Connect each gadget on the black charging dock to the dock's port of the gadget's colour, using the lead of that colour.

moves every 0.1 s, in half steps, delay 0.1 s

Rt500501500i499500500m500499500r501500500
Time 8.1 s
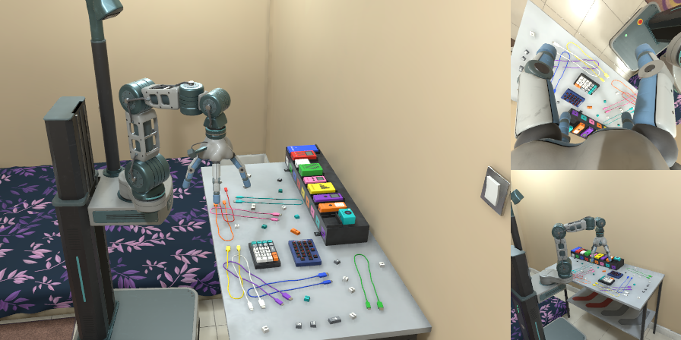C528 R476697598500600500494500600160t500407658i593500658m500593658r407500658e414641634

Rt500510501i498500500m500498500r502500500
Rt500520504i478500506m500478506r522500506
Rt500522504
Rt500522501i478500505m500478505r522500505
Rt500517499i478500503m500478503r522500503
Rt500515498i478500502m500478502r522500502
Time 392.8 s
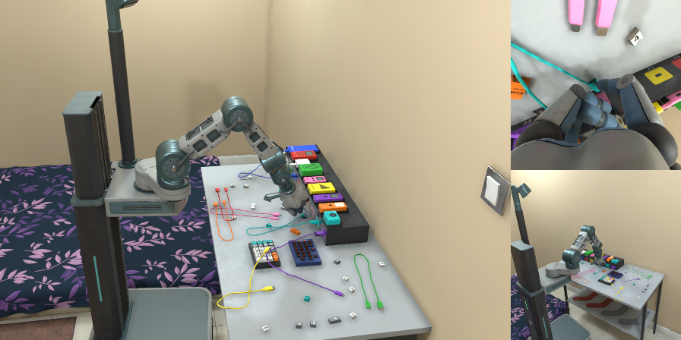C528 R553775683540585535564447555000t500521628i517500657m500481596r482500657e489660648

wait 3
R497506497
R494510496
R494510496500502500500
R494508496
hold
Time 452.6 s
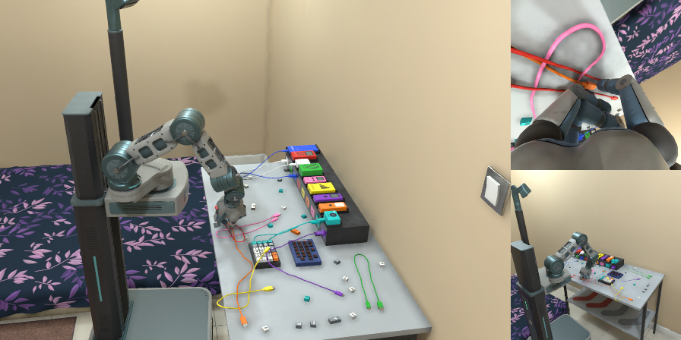C528 R481778670493585553474447581000t500521628i515500657m500481596r484500657e451663628

hold
hold
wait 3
R503498497
R503496492
R503496488501498502500
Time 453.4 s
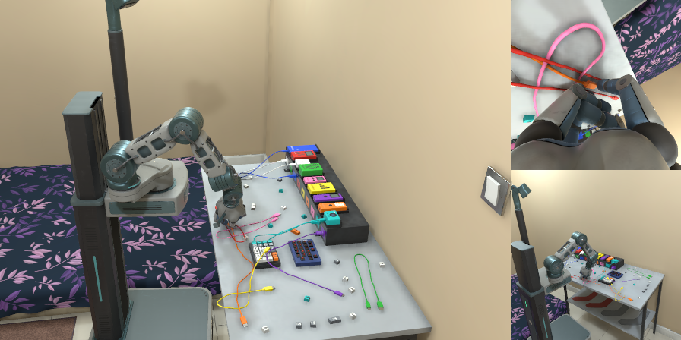C528 R482777669494585552474448581000t500521628i516500658m500481596r484500658e450663628

R504498485
R503502488501498502500
R501506493
hold
R501502497
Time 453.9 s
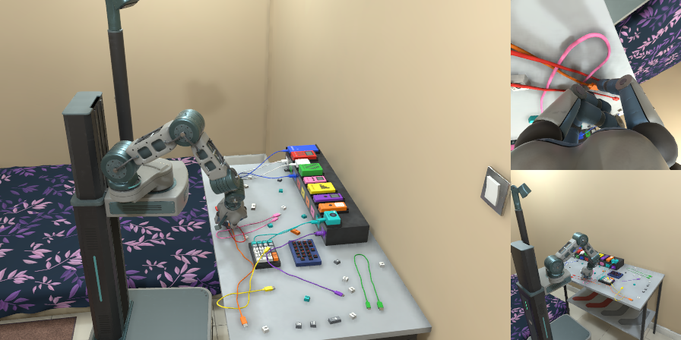C528 R482778666492584553474447581000t500521628i515500657m500481596r484500658e451664626

R501502497498500501500
hold
hold
hold
hold
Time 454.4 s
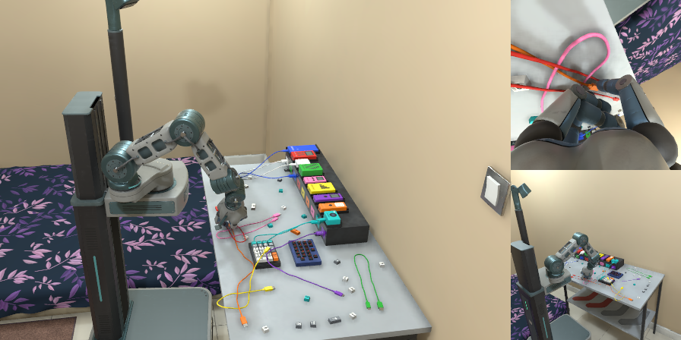C528 R482778666491585552474447581000t500521628i515500657m500481596r484500658e451664626

hold
Ri482500490r518500490
hold
R500502500i482500489r518500489
Ri483500488r517500488
hold
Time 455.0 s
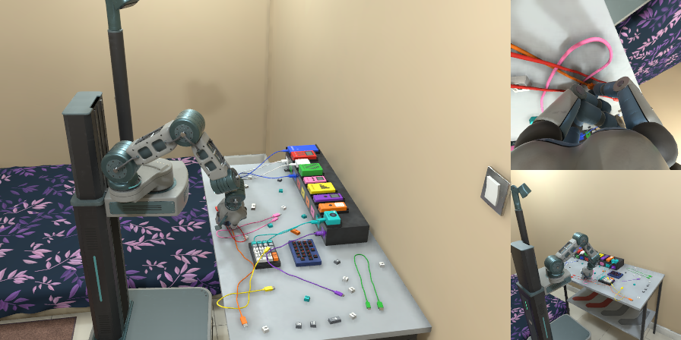C528 R482778666492585552474447581000t500521628i507500653m500481596r492500653e451664626

hold
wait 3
R500494500
R501488497
R503488492r517500488
R503492488501500502500
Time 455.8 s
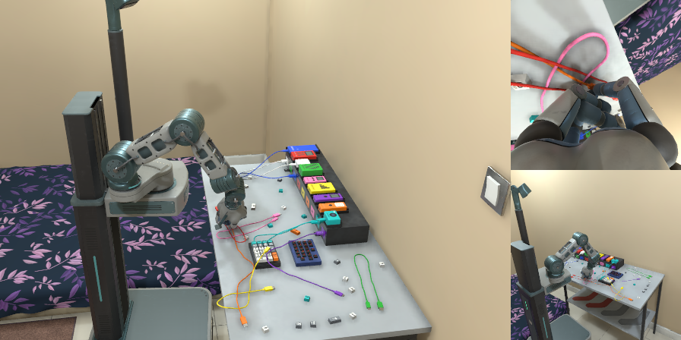C528 R482776665492585552474448581000t500521628i507500653m500481596r492500653e451662626

R506494484500500504500
R508498483
R510500482497500503500e502512495
R507500481498500505500e503508492
R507498481e504506489
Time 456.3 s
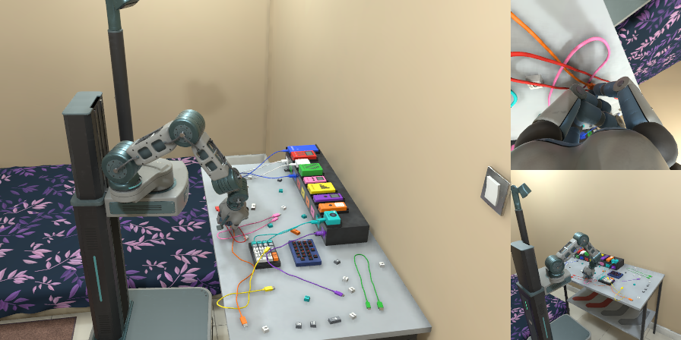C528 R484776661489585552475447581000t500521628i507500653m500481596r492500653e451664623

R509500481500500504500
R507500481
R506500484499500503500
R503500492
hold
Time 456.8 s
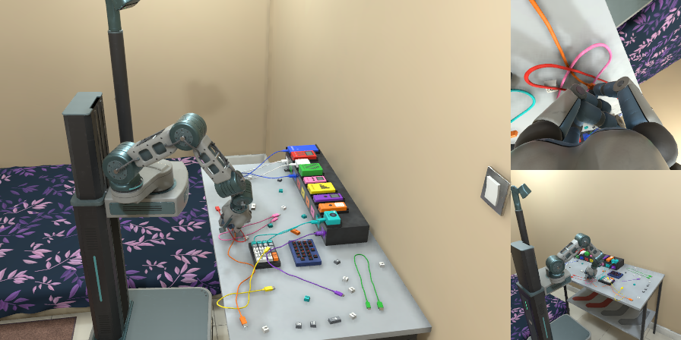C528 R486776656486585551477447582000t500521628i507500653m500481596r492500653e453665621

hold
hold
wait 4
R503500492500502500500
R506500484500504500500
R507500481500504500500
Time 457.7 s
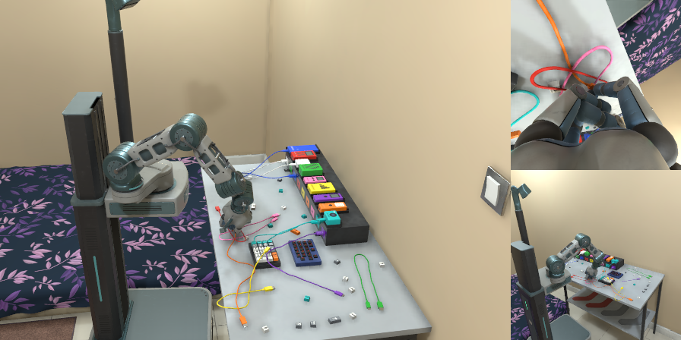C528 R486775655487585551478447582000t500521628i507500653m500481596r492500653e453665620

R507500481500504500500
R507500481500504500500
R507500481500506500500
R505500482
R504500485498504501500
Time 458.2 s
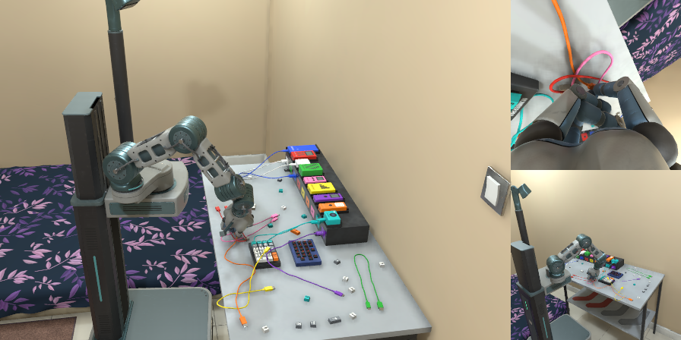C528 R488776650489585552482447583000t500521628i507500653m500481596r492500653e453666617

R502500490
hold
hold
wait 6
R503500492
R504500485
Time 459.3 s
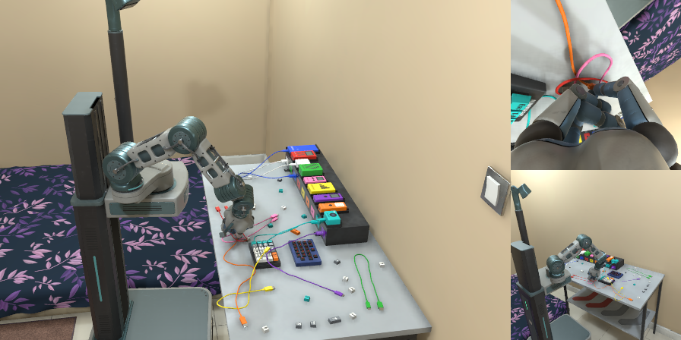C528 R489776648489585551483447583000t500521628i507500653m500481596r492500653e453666616

R505504482
R504506485
R502510490
R502512495
hold
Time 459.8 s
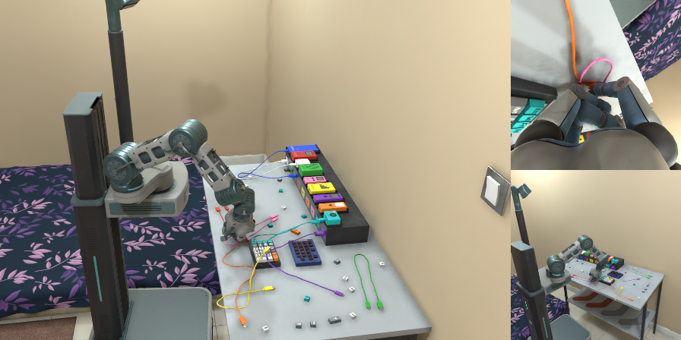C528 R489778645489585552483447583000t500521628i507500653m500481596r492500653e454668614

R500502500
hold
hold
Ri507500503r494500503
Ri511500504r490500504
hold
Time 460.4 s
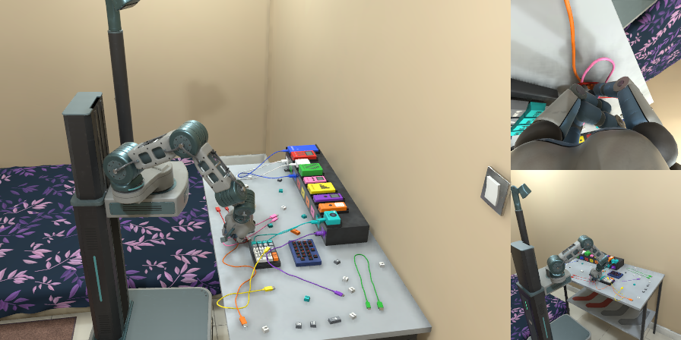C528 R489778645489585551483447583000t500521628i508500654m500481596r491500654e454668614

hold
hold
hold
hold
hold
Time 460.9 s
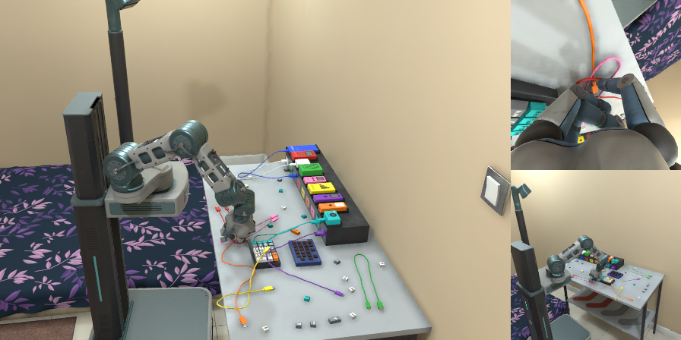C528 R489778645489585551483447583000t500521628i517500657m500481596r483500657e454668614

hold
R499488503
R500476504
R497470508
R495470513
R493466523
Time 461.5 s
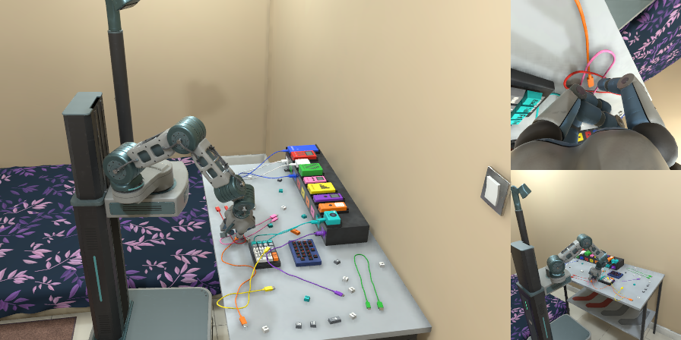C528 R489772647489585551483448583000t500521628i518500657m500481596r483500657e451664615

R490462531
R488460536e476474524
R488460536
R488466532
R493476523
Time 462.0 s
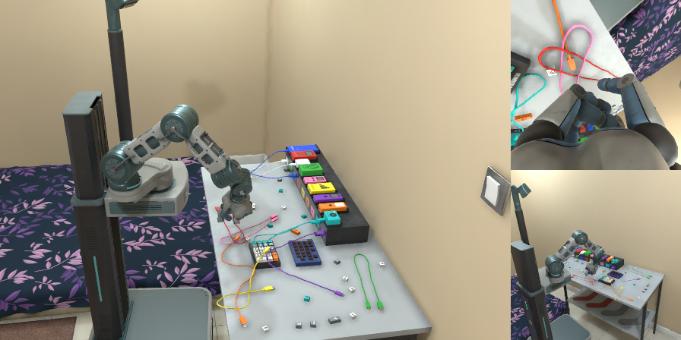C528 R486762655489585551483448583000t500521628i518500657m500481596r483500657e446656621

R497486512
hold
hold
hold
R499478503
R495460509
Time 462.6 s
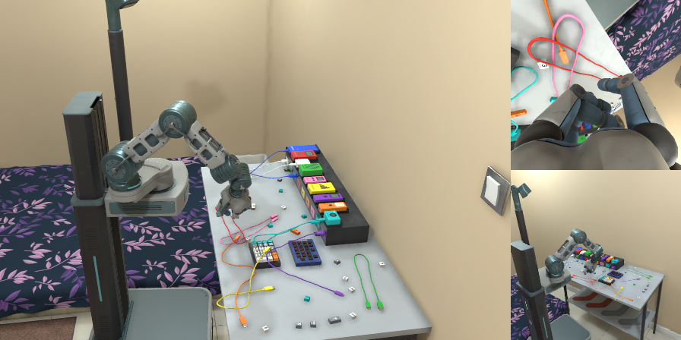C528 R485760657489585551483447583000t500521628i518500657m500481596r483500657e444654622

R486472533500492500500
R477498561500484500500
R472520579501482502500
R466530585500480500500e519512546
R464536586500480500500e516516550
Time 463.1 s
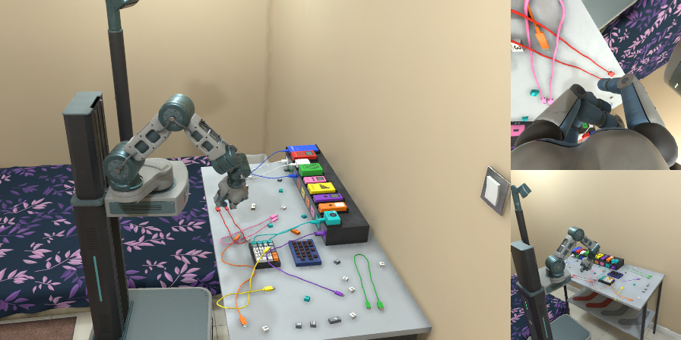C528 R480758670483585550474447581000t500521628i518500657m500481596r483500657e445652631

R464536586502480499500
R469532582502480499500
R472530574500482500500
R478522558500488500500e525506537
R483516541500492500500
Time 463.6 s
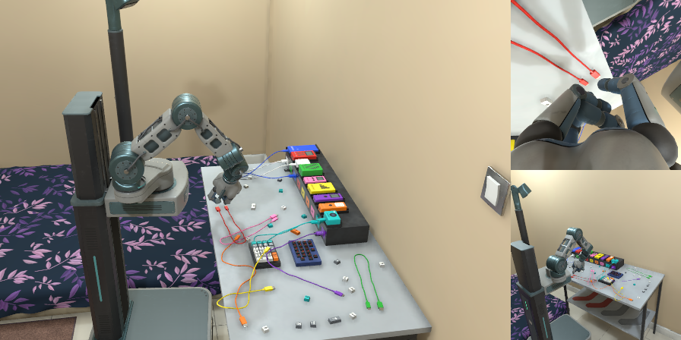C528 R471767692475585546460447575000t500521628i518500657m500481596r483500657e451656643

R493508519
hold
hold
hold
hold
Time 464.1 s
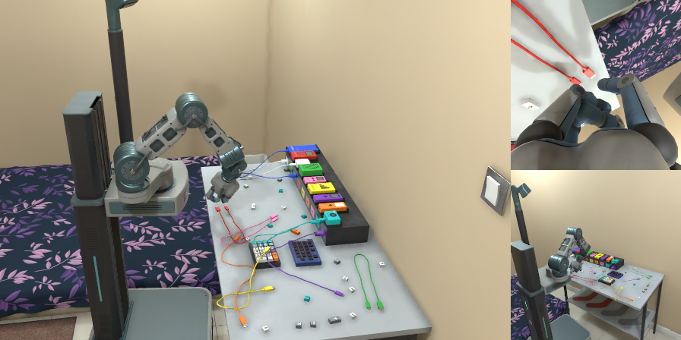C528 R470768695474585546458447574000t500521628i518500657m500481596r483500657e453656645

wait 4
R498518496
R499536492502500499500
R499538494
R500530496
R499522498
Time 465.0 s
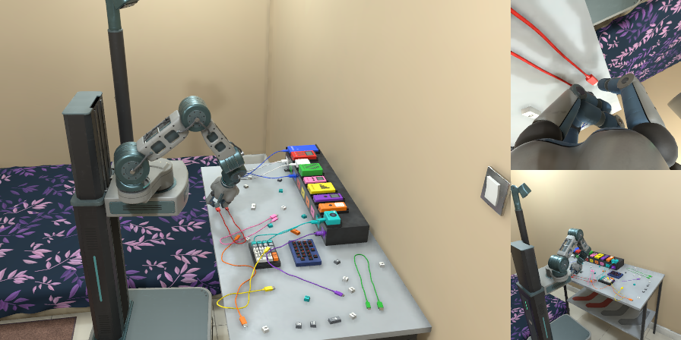C528 R470775694474585547458447574000t500521628i518500657m500481596r483500657e456660645

R499518498
R500510500
hold
hold
R500500500
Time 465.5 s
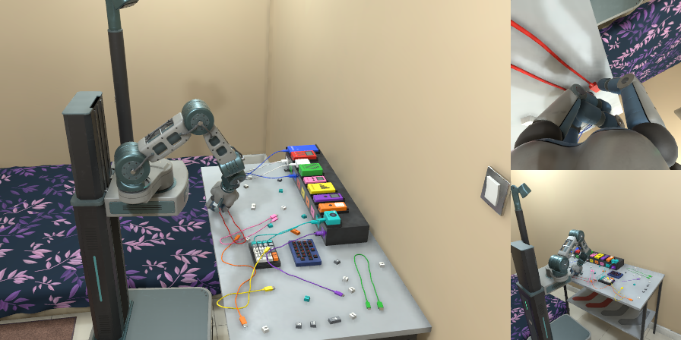C528 R469778694474585547458447574000t500521628i518500657m500481596r483500657e457662645

hold
hold
Ri482500491r518500491
Ri482500490r518500490
Ri482500490r518500490
Ri483500488r517500488
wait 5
R508488503500510500500
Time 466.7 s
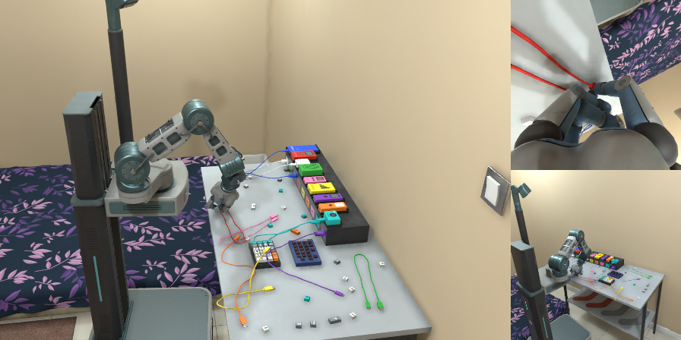C528 R469778694474585547458447574000t500521628i509500653m500481596r491500653e457662645

R520478504500520500500
R535484509500526500500
R546494514500526500500
R543500513501522502500
R533500509500518500500
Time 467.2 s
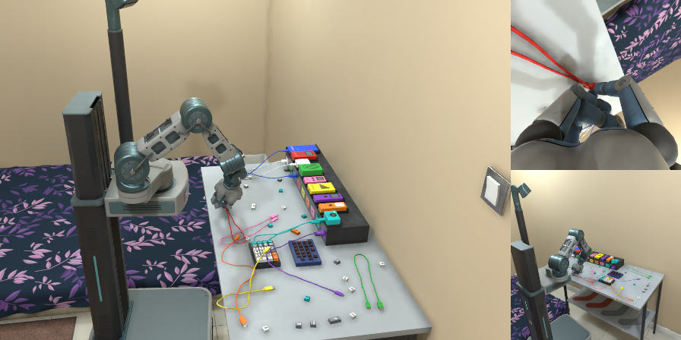C528 R478775697483585550473447580000t500521628i509500653m500481596r491500653e457661644

R510500502
R490500498
R484504494
R487506495500502500500e487506499
R492504497e491504500
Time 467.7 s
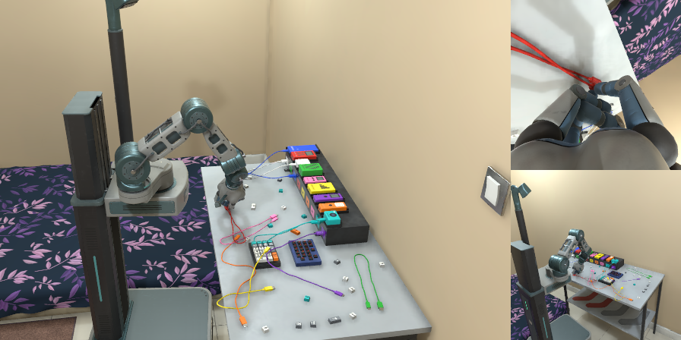C528 R478775696486585551478447582000t500521628i509500653m500481596r491500653e456661644

hold
R500500500
hold
Ri503500499r497500499
Ri508500500r492500500
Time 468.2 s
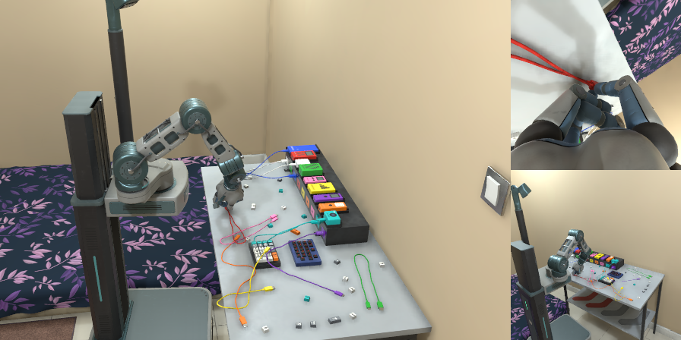C528 R477776696487585551478447582000t500521628i509500653m500481596r491500653e455661644

Ri508500500
Ri510500501r490500501
Ri508500503r492500503
Ri504500504r495500504
Ri501500503r498500503
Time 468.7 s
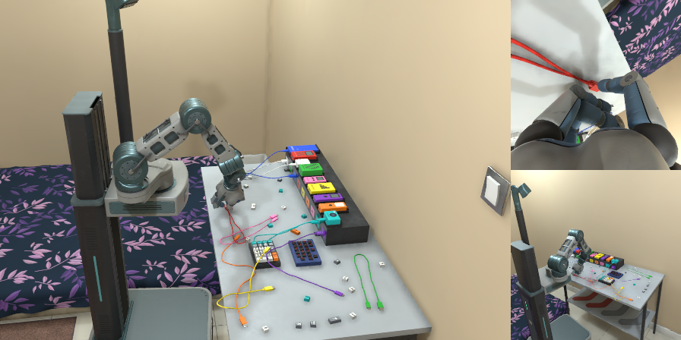C528 R477776696486585551478447582000t500521628i520500654m500481596r481500654e455661644

Ri499500502r500500502
Ri499500501r501500501
hold
hold
R501504497
R501508493
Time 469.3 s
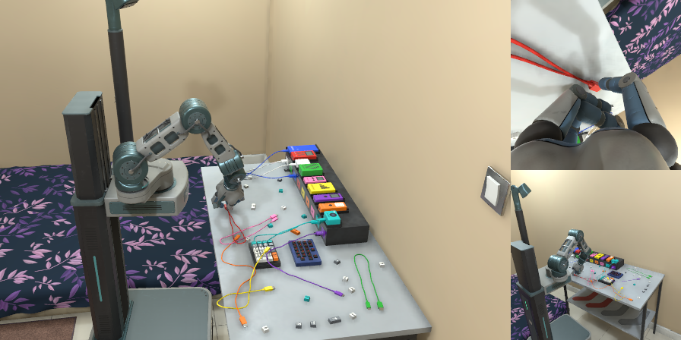C528 R477776696486585551478447582000t500521628i520500657m500481596r480500657e455661644

R500510491500502500500
R500508491
R500506496
hold
hold
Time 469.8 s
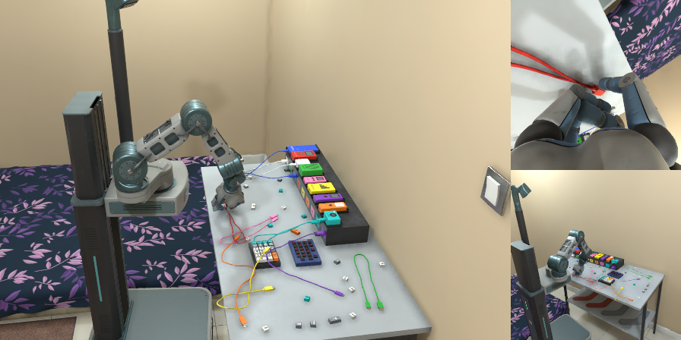C528 R478778695487585552479447582000t500521628i520500657m500481596r480500657e456662643

hold
Ri492500500r508500500
hold
Ri492500500r508500500
Ri491500500r509500500
hold
Ri491500499r509500499
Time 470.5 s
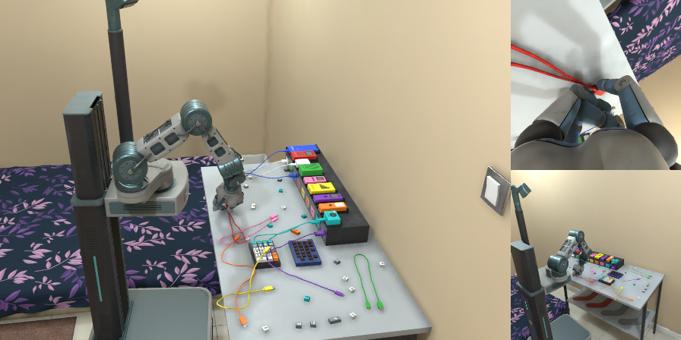C528 R478778695487585552479447582000t500521628i515500660m500481596r485500660e456662643

Ri488500496r512500496
Ri483500492r517500492
Ri481500490r519500490
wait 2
R498488505
R494474511
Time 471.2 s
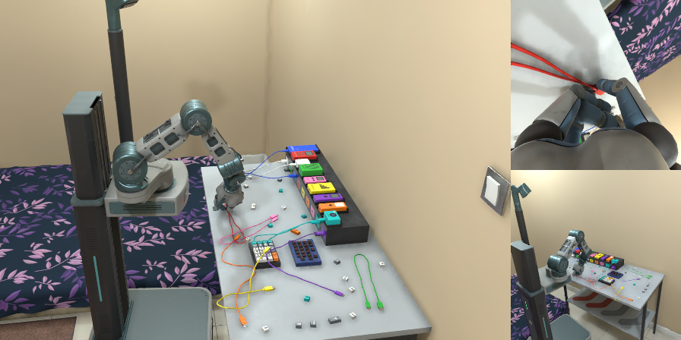C528 R478777695487585552479447582000t500521628i515500661m500481596r485500661e456661643

R490468526
R487472539e494474520
R487474550e505472526
R487474554e502474528
R484474558e498476529
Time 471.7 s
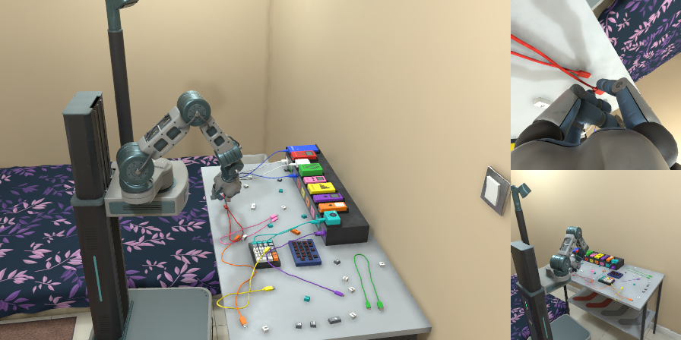C528 R475769705487585551479447582000t500521628i515500661m500481596r485500661e454654649

R482474557e498480529
R486474557e502476528
R486472557502502499500e499480527
R487470559503502501500
R487468559503504501500
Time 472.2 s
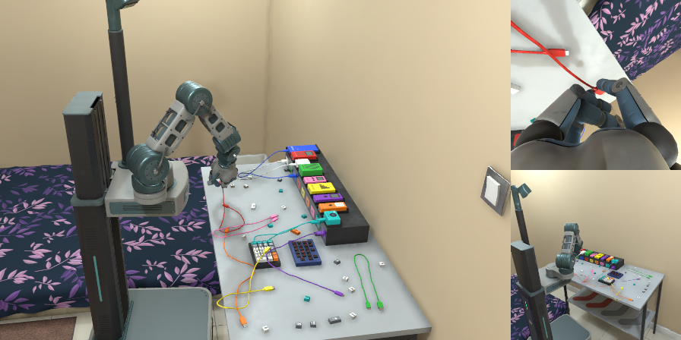C528 R471762721487584552480446582000t500521628i515500661m500481596r485500661e453649656

R489464558503504501500e493480519
R490462560504504500500
R490462560504506500500
R490460560504506500500e494484516
R490460560504504500500e498484516
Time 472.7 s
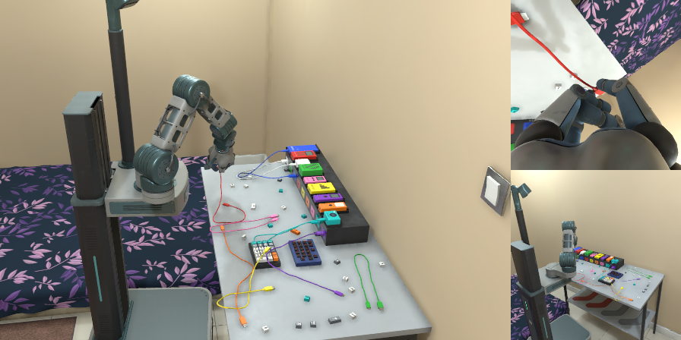C528 R467752736489583555484444581000t500521628i515500661m500481596r485500661e451644661

R492462561504506500500e502486519
R490462560503506501500
R491462557503506501500
R492466550504504500500
R493474538e503492512
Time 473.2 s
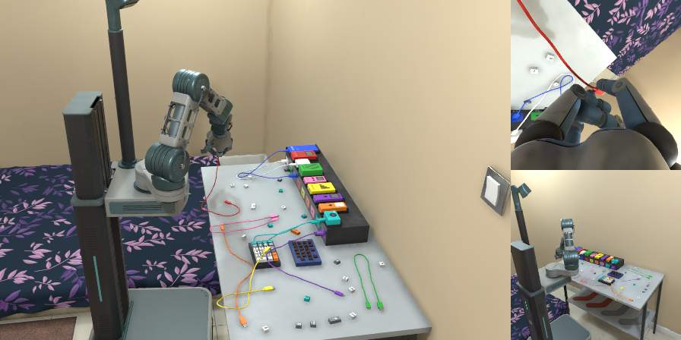C528 R465742752492581558488441580000t500521628i515500661m500481596r485500661e450642665

R496486521502502499500
hold
hold
hold
hold
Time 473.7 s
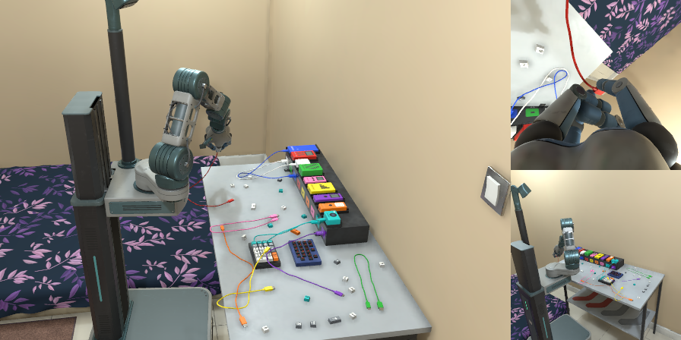C528 R465740755492580559489441580000t500521628i515500661m500481596r485500661e451641666

hold
hold
hold
hold
hold
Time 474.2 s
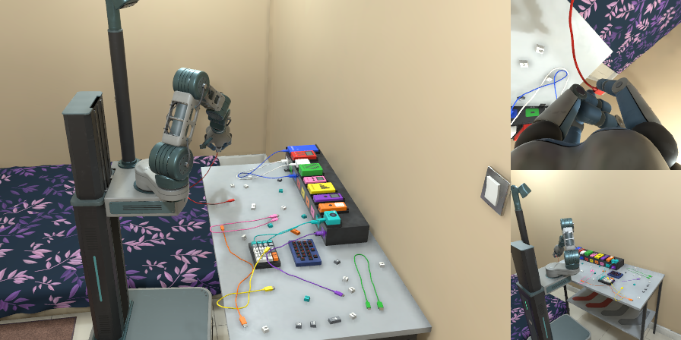C528 R465740755492580559489441580000t500521628i515500661m500481596r485500661e451641666

hold
hold
hold
hold
R524494494498506501500
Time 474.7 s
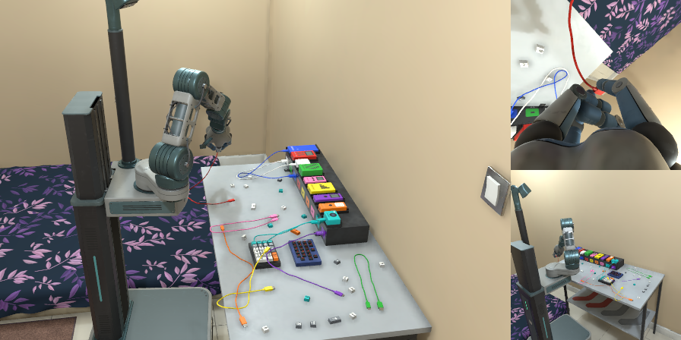C528 R465740755492580559489441580000t500521628i515500661m500481596r485500661e451641666

R546490486496512500500
R562488481494514501500
R570488480494516501500
R573488478496518500500
R573492476496520500500
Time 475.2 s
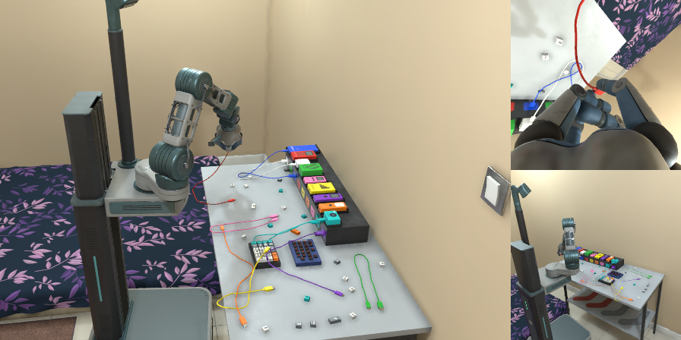C528 R481737750499583556500444583000t500521628i515500661m500481596r485500661e454640663

R571498477496526500500
R568506476496534500500
R564510476496546500500
R561514475496556500500
R559520475498560501500
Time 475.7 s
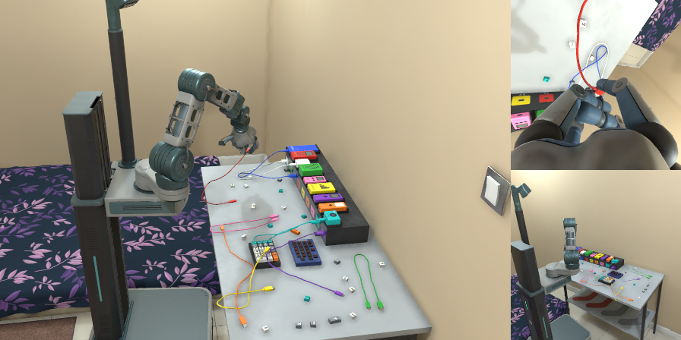C528 R499739743518585549530448580000t500521628i515500661m500481596r485500661e455641663

R559524475498562501500
R557528476498562501500e501518526
R553530481498560501500e504524533
R548536485498554501500
R545538488499546498500
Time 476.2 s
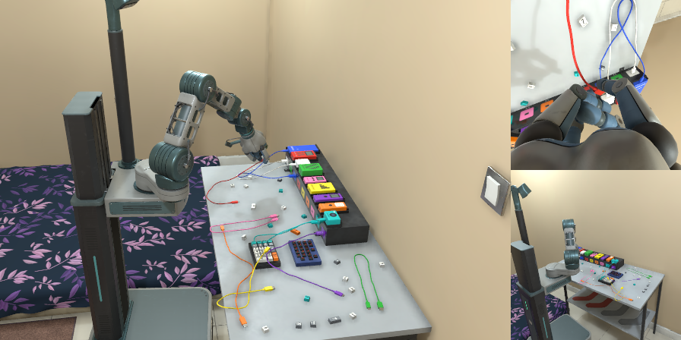C528 R515747737539586532568450553000t500521628i515500661m500481596r485500661e457645670

R541542493500538496500
R533544496500532496500
R530546499502530495500
R530548499502528495500
R529548500500528496500
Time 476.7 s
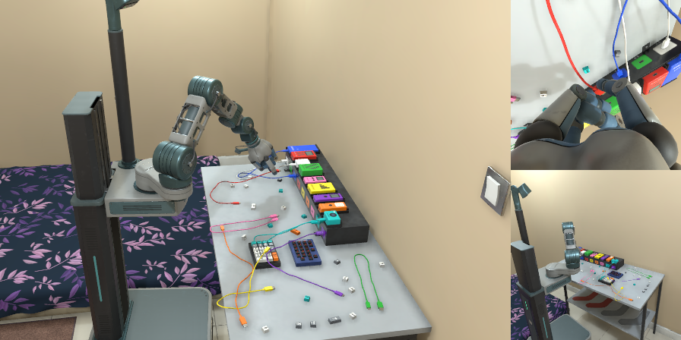C528 R525759735550585519579447530000t500521628i515500661m500481596r485500661e462654681

R529546502501526497500
R532542503501520497500
R532536503501510497500
R530530504
R528522505
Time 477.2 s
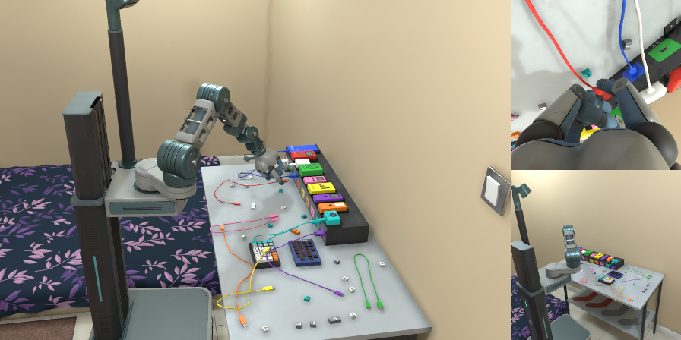C528 R533769736554584512582445517000t500521628i515500661m500481596r485500661e468663690

R517512503500500500500
hold
hold
hold
hold
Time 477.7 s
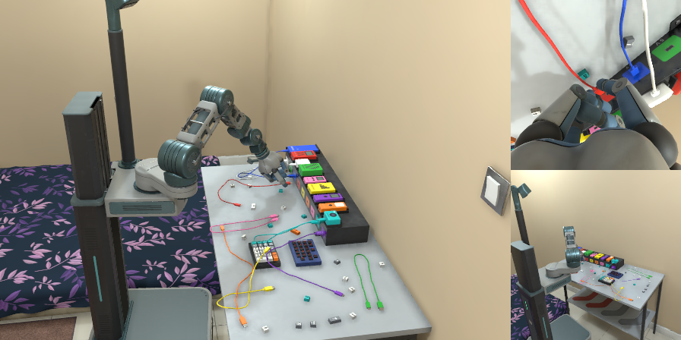C528 R535771736554584512582445517000t500521628i515500661m500481596r485500661e470664691

hold
hold
hold
hold
hold
